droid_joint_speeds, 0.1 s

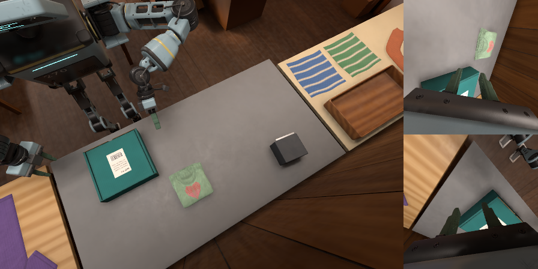R joints 146 45 -110 111 102 -75 7, 500 -195 187, 13 8 -99, -82 56 -6, 50. L joints 140 62 -115 134 47 -61 -11, 524 240 162, 70 -10 -71, 70 -9 71, 40. Torso joints 371. Base. Camera 895 232 956, -28 18 -94, 48 88 2

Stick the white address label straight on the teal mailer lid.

done
